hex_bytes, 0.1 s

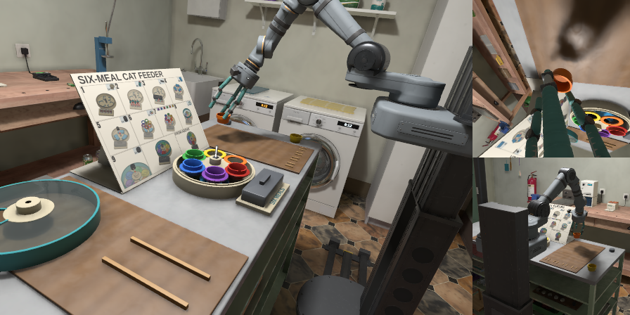R -29 276 1114, -48 87 -6, 86 49 17, 67. Base. Camera 409, 5 39 92, 99 -13 0

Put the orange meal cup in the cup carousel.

6F88997A97FC79F75A7F6800800800
